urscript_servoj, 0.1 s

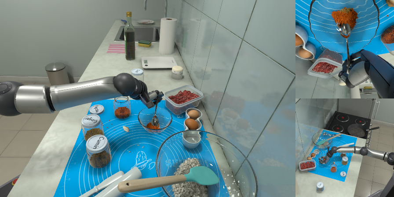R joints 74 57 119 36 100 47 -4, 660 -551 90, 95 -30 -11, 3 42 -91, 0, tips 15 36 84, 16 49 92, 6 37 54, -8 35 49. Torso joints 785. Camera 221 -879 472, 59 55 -59, 70 -72 3
servoj([1.2947, 1.0028, 2.0691, 0.6201, 1.7386, 0.8244, -0.0714])
rq_move(255)
set_thumb([0.015, 0.036, 0.084])
set_index([0.016, 0.049, 0.092])
set_middle([0.006, 0.037, 0.054])
set_ring([-0.008, 0.035, 0.049])
set_torso([0.785])

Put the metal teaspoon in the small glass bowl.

rq_move(243)
set_thumb([0.014, 0.027, 0.090])
set_index([0.016, 0.052, 0.092])
set_middle([0.006, 0.037, 0.059])
set_ring([-0.008, 0.034, 0.053])
